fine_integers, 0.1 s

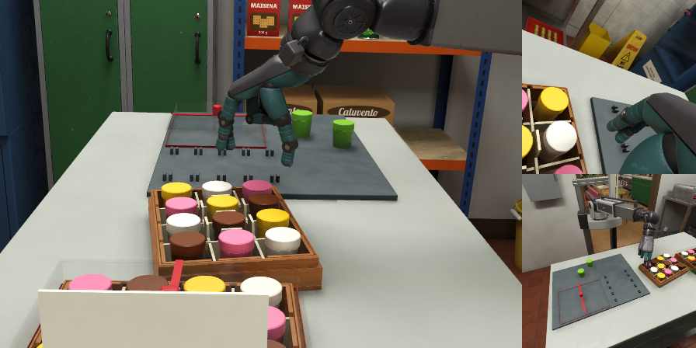R 776 191 980, 0 0 -100, 89 -46 0, 87, tips 15 -5 122, 23 99 121, 6 95 123, -9 31 78, -18 32 70. Base. Camera 669 1034 1240, 11 -94 -33, -99 -12 3
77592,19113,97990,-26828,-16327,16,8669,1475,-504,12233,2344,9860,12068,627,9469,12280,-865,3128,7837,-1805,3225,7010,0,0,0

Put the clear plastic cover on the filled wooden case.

79056,14331,98891,-26781,-16443,23,6886,1475,496,12233,2344,8960,12268,627,8369,12280,-844,3126,7773,-1784,3241,7002,-9,20,-4
